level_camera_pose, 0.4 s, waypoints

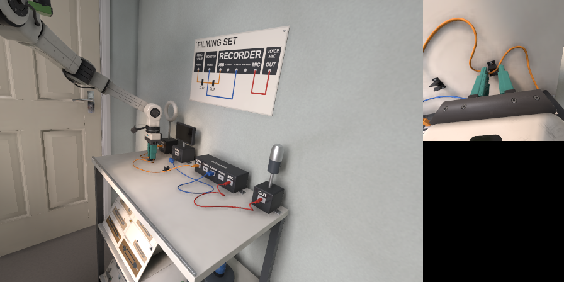R -266 357 963, 1 100 0, -59 0 81, 24. Base. Camera 383, 3 25 97, 99 -12 0
R434589491501600500441500581024 B500500500

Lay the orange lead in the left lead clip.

R432591489500600500431500573024
